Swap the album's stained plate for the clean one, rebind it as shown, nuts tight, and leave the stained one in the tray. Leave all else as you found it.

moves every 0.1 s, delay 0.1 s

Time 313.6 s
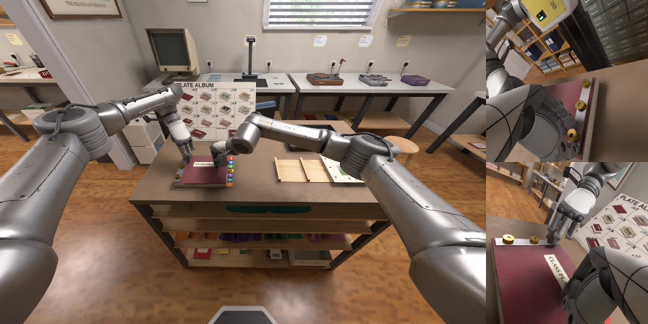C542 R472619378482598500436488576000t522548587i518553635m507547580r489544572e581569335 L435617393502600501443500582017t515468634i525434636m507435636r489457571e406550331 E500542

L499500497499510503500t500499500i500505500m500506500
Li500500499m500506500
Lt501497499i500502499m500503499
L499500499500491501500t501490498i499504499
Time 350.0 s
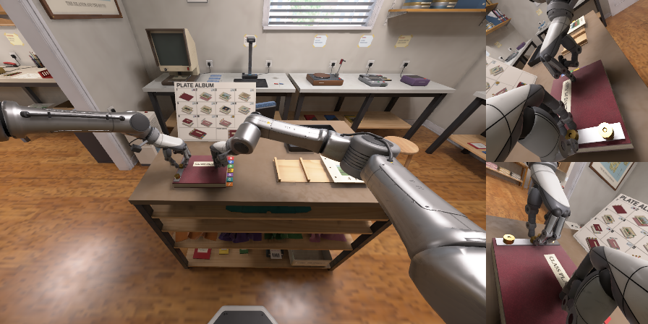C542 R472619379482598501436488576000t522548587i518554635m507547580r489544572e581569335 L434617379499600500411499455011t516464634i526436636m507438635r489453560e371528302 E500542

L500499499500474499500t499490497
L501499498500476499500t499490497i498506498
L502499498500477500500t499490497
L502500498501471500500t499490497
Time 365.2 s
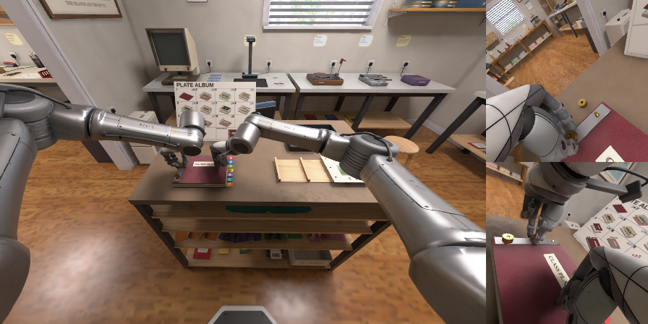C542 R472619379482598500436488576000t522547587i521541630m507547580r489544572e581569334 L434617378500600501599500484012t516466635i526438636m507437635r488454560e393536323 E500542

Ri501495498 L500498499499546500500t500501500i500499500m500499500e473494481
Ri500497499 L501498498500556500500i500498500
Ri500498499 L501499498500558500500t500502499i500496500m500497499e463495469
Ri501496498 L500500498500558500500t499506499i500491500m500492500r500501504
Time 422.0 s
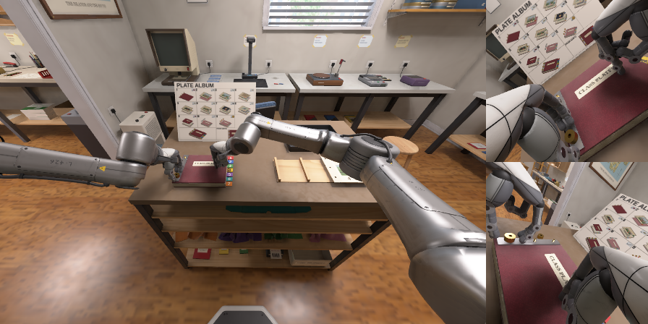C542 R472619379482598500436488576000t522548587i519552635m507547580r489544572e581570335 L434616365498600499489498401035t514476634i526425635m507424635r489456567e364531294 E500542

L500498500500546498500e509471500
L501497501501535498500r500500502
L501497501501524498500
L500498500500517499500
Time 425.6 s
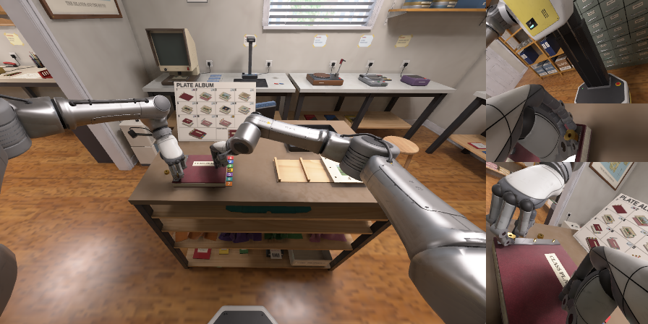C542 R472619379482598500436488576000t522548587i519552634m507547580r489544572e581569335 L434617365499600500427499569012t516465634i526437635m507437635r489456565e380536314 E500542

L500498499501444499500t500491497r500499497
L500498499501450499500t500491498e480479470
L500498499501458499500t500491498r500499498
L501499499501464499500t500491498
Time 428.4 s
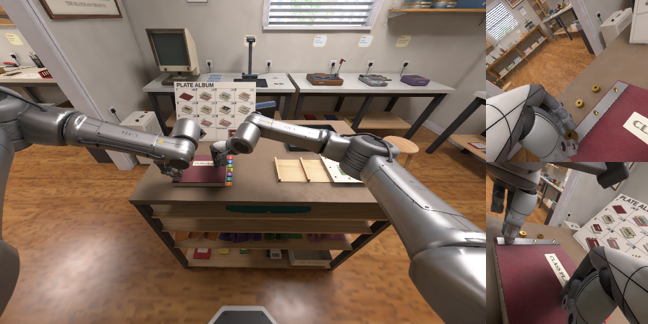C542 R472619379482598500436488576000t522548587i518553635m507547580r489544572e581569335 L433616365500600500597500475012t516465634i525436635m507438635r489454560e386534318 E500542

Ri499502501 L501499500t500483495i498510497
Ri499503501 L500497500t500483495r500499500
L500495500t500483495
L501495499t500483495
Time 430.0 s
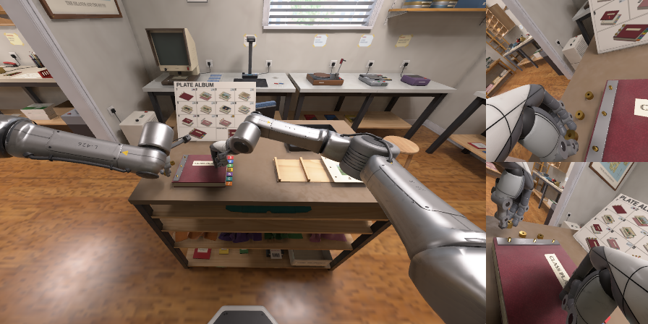C542 R472619379482598500436488576000t522548587i518553634m507547580r489544572e581569335 L423614365500600499569499427012t516465634i526437635m507438635r489453560e370531302 E500542

Ri500499500 L485522499501556499500t498490497e472506455
Ri500496499 L492522499501535499500t498490497i499505498
Ri501495499 L497518499t498490497
Ri501494498 L500512500501502499500t498490497
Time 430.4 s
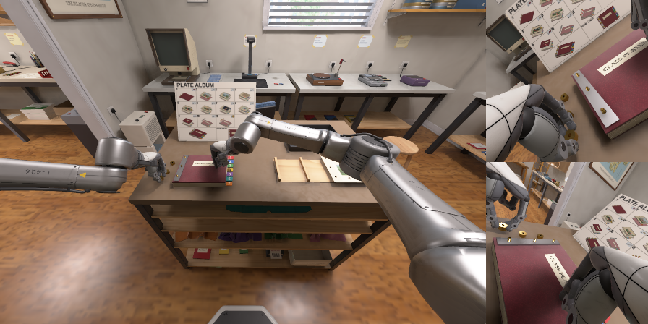C542 R472618379482598501437488576000t522548587i519552634m507547580r489544572e582569335 L416622365499600499503499400012t516465634i526437635m506438635r489453560e358533284 E500542

Ri501493497 L501507500t498493498i499504499m500503499
Ri501496498 Lt499498500i500501500m500501500
Ri501494497 Lt500501500i500499500m500499500
Ri501493497
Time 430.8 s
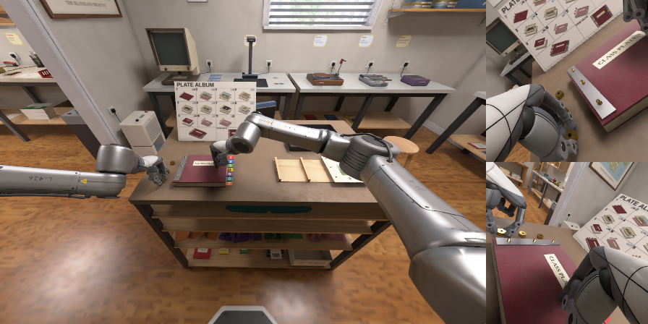C542 R472619379482598501437488576000t522548587i519550634m507547580r489544572e581569335 L416625364500600500501500400012t516465634i526436635m506437635r489453560e358535284 E500542

Ri501494498 Lt500501500i500499500m500499500
Ri501494498 Li500499500m500499500
Ri501492497 Lt500503500i500496500m500496500
Ri501494497 Lt499505500i500493500m500492500r500502503
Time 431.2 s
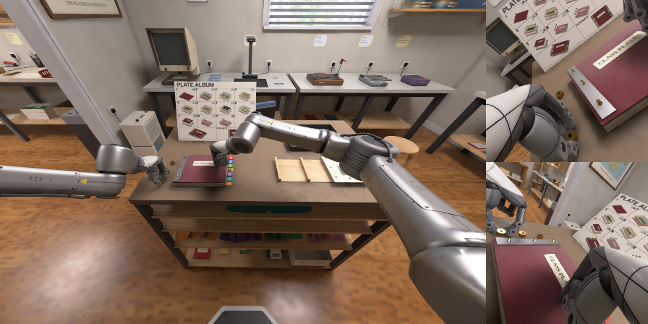C542 R472619379482598500437488576000t522548587i519548633m507547580r489544572e581569335 L416625364500600500501500400016t516467634i526435635m506436635r489453560e358535284 E500542

Ri501496498 Lt499504500i500494500m500493500r500501505
Lt500501500r500501506
Ri501494497 Lr500501506
Lr500501505
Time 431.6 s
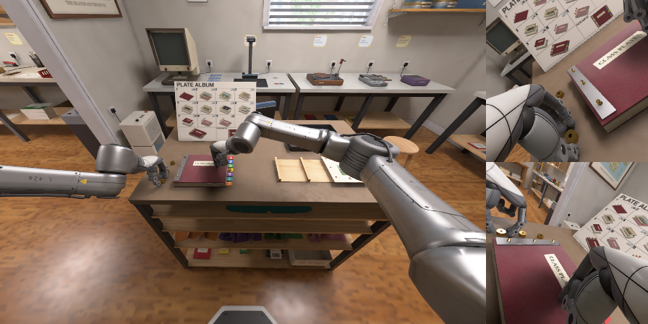C542 R472619379482598500437488576000t522548587i519548633m507547580r489544572e581569335 L416625364500600500501500400027t515471634i526428635m506429635r489454565e358535284 E500542

Ri501493497 Lr500502504
hold
Ri501494497
Ri501495498 Lr500500501
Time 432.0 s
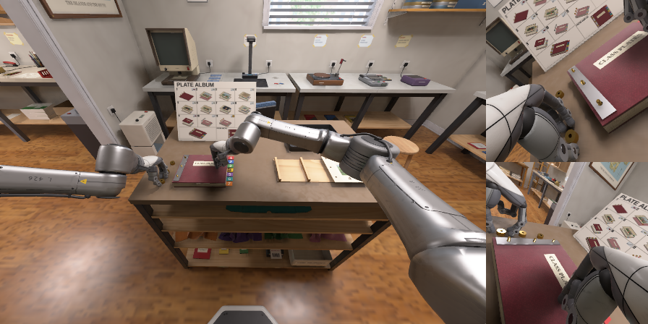C542 R472619379482598500436488576000t522548587i520545632m507547580r489544572e581569335 L416625364500600500501500400026t515471634i526428635m506428635r489456571e358535284 E500542

hold
L502499499
hold
hold
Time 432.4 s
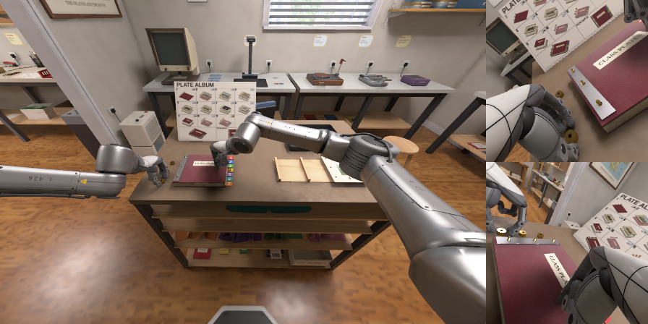C542 R472619379482598500436488576000t522547587i520544631m507547580r489544572e581569335 L416625364500600500501500400026t515471634i526428635m506428635r489456571e358535284 E500542

R502505498i500498499 L501498499
R502500498 L501492499t499504500i500496500m500496500
R502494498i500499499 L501484499
R502487498i500500499 L501478499
R501482498i499503501 L501475499
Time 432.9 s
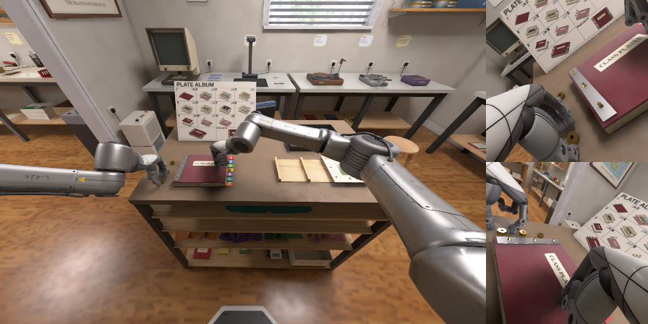C542 R473618378483598500436489576000t522547587i520543631m507547580r489544572e582569334 L416622364500600500501500400032t515473634i526425635m506425635r489456571e358534283 E500542

R501487498i499506503 L501483498
hold
Ri499503501
Ri499503501
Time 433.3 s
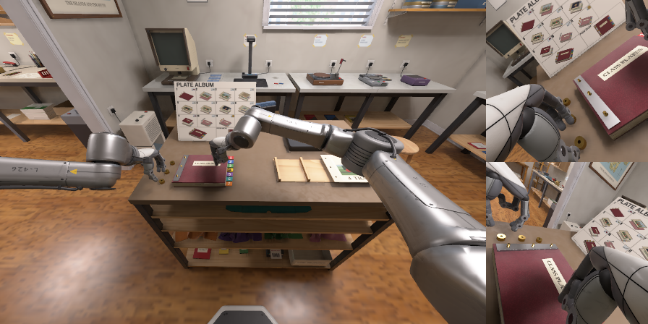C542 R473614378483598500436489576000t522548587i519549633m507547580r489544572e582566335 L416616364500600500501500400034t514475634i526424635m506424635r489456571e357530281 E500542

R501499499
Ri500502501 L501498499
Lt500501500i499498500m500501500
Lt499508501i498489502m500508496
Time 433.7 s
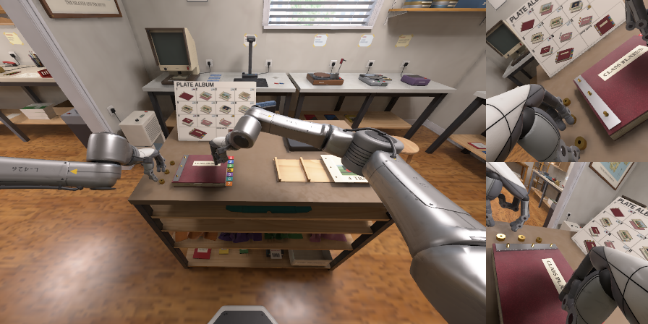C542 R473614378483598500436489576000t522548587i519552634m507547580r489544572e582566335 L416616364500600500501500400034t514475634i526424635m506424635r489456571e357530281 E500542

Lt497521502i496476502m499521477
Lt495530500i495469500m500527457
Lt496528498i494475497m500519454
Li494487497m501506472
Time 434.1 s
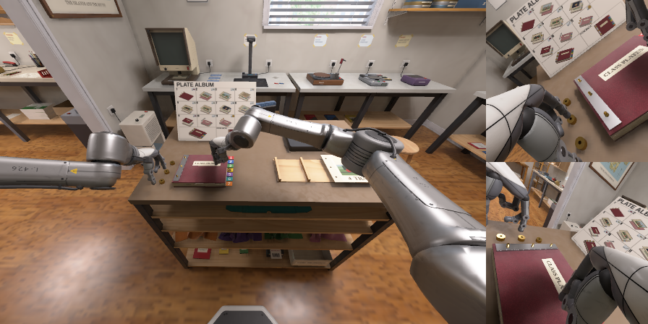C542 R473614378483598500436489576000t522548587i519551634m507547580r489544572e582566335 L416616364500600500501500400054t511494636i522401638m505446612r489456571e357530281 E500542

Lm501502490
Lm500500495
Lm500500496
R502501500500502500500 L502498502500500499500
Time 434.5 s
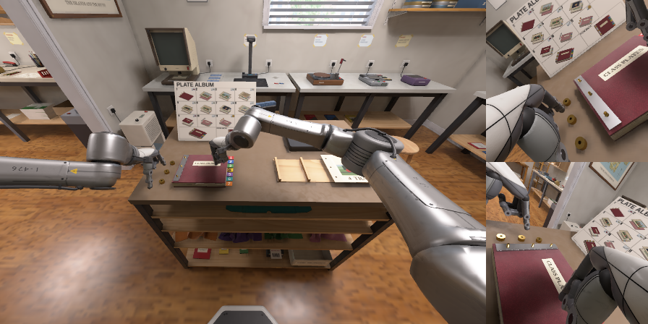C542 R473614378483598500436489576000t522548587i519551634m507547580r489544572e582566335 L416616364500600500501500400073t509510633i517388634m507453584r489456571e357530281 E500542

R505505500499504501500 L505495506500500496500
R513503502497511502500 L508492512501500492500
R524494506495520504500 L510490517501499489500
R527490507493525505500 L509491516501498486500
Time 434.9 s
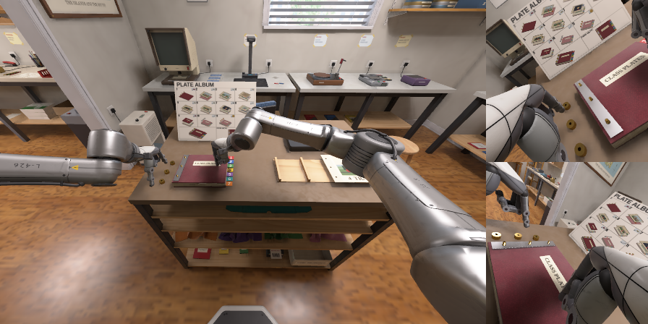C542 R475615379481598499442490581000t522548587i519551634m507547580r489544572e583567334 L418615367506600500501500400073t509510633i516388634m506453580r489456571e358530281 E500542

R520493505493527505500 L507495512501498484500
R512498502492528505500 L503499508501498483500
R507499501492528505500 L501500506501498482500
R509500501493528505500e492507501 L503500508501498484500
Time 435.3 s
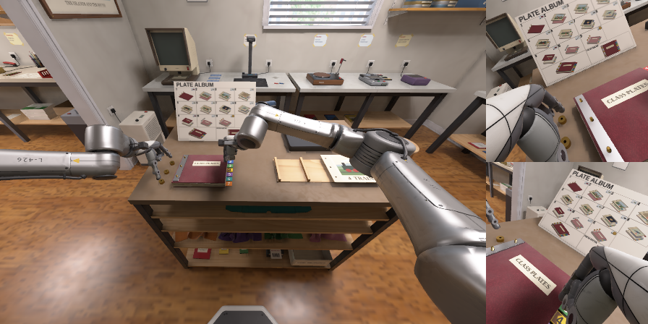C542 R482612382473596498477496597000t522548587i519551634m507547580r489544572e586566334 L421613373527596501503500400073t509510633i516388634m506453580r489456571e357532281 E500542

R513500502493527504500 L507502512501499487500
R519504504495520503500 L510505515501499491500
R526509507497510501500 L511507516e508509519
R524511506499503500500 L509506513
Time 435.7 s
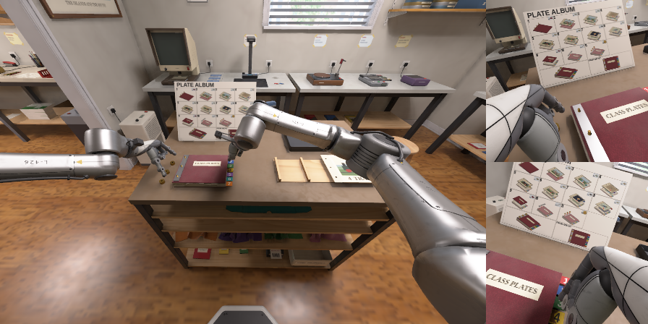C542 R487613383466594500513505599000t522548587i519551634m507547580r489544572e586568334 L424614378545590502505500400074t509510633i516388634m506453580r489456571e357536282 E500542

L506502506
R503500499
hold
R500499498
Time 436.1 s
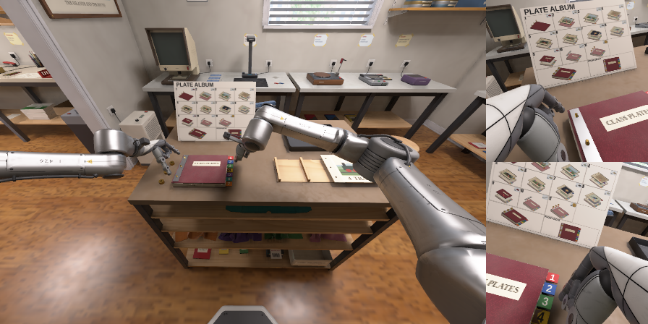C542 R493616385466594500515506599000t522548587i519551634m507547580r489544572e590569332 L426616382545589503506500400074t509510633i516388634m506453580r489456571e358537286 E500542

hold
hold
R502500500 L502499499
hold
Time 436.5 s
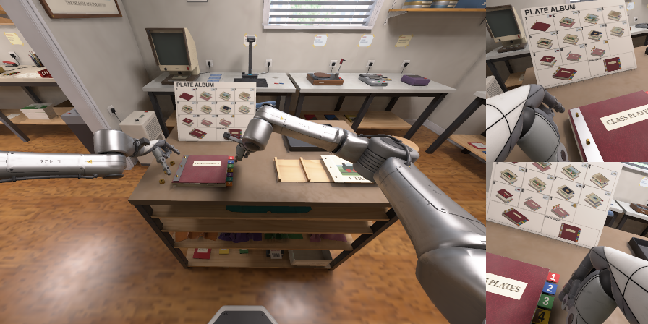C542 R493616385466594500515506599000t522548587i519551634m507547580r489544572e590569332 L426616382545589503506501400074t509510633i516388634m506453580r489456571e358537286 E500542

hold
hold
R501504499 L501503500
R500510499 L501509500
R500515499 L501514501500501500500
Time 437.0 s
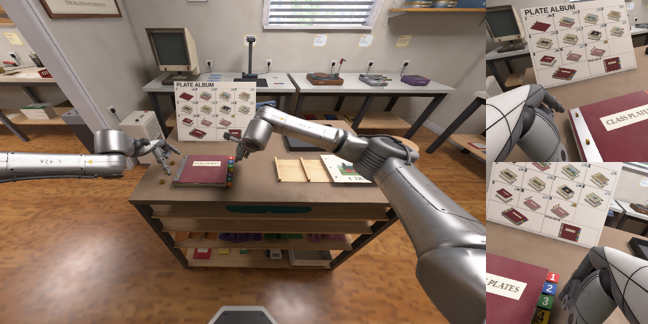C542 R493617385466594500515506599000t522548587i519551634m507547580r489544572e590569332 L426616382545589503506501400074t509510633i516388634m506453580r489456571e358538286 E500542

R501516499500501500500 L500516500
R501514499 L501514500
R500510498 L502511499t501496501i500502501
R498505498 L505505499t501493501i500505501
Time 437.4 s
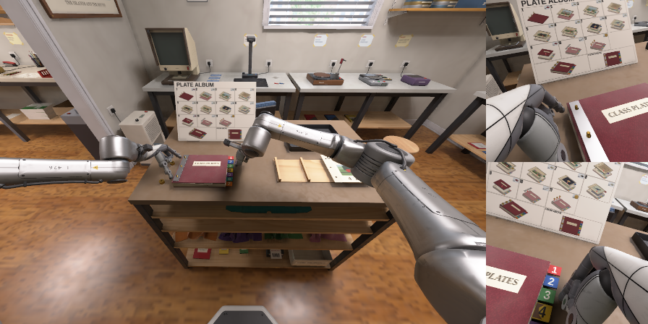C542 R493623385466594500516506598000t522548587i519551634m507547580r489544572e589573331 L426622382545589502505500400074t509510633i516388634m506453580r489456571e359542288 E500542

R495501499 L507501499
R494499499 L508499498t500499500
R494499498 L507499498t500496501i500505501m500500498r500500498
R495499498 L507499499t500496501m500500496r500500497
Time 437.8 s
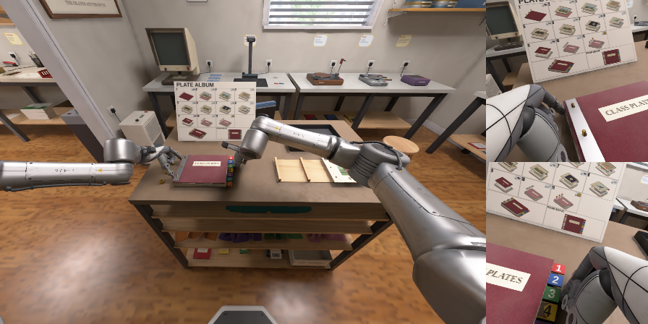C542 R491625385466594500516506598000t522548587i519552635m507547580r489544572e588574332 L428624382545589503505501400065t510504634i516393635m506453580r489456571e359545288 E500542

R496498498 L508499499t500496501i501505501r500500497
R497498498 Lm500500497r500500497
Ri500498499 Lm500500497r500499497
Ri500497499 L507499498
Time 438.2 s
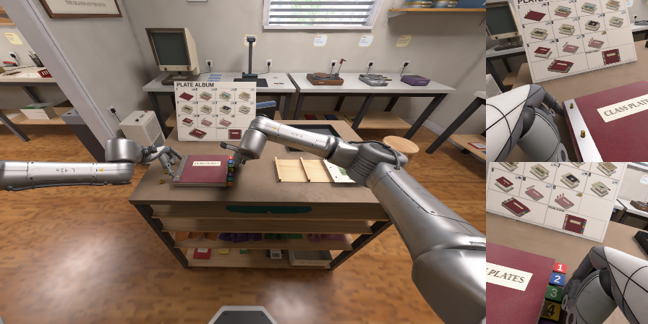C542 R491625385467594500517506598000t522548587i518554635m507547580r489544572e587574332 L429624382545589503505500400065t510505634i514395635m506453576r489456568e359545289 E500542

hold
hold
R497497498i500497499 L507497498
R497495498 L507496498
R497493498 L507494499
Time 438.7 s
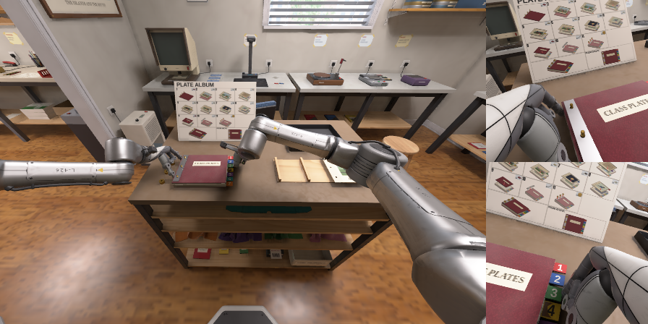C542 R491625385467594500517506598000t522548587i518554635m507547580r489544572e587574332 L429624382545589503505500400064t510505634i513395635m506453574r489455566e359545289 E500542

R496492498i501495498 L507492499
R496491498 L507490498
R497491497i501494498 L507490498
R497491497i500496499 L506490498
